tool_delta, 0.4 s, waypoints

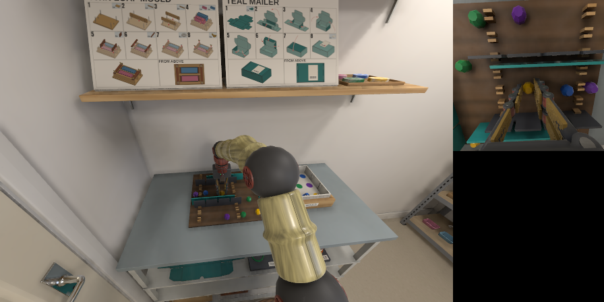R -23 675 600, -1 100 -1, -99 -1 -11, 26. Base. Camera 706, 0 56 83, 100 0 0

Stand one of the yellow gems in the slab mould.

R501499442500500500492 B500500500
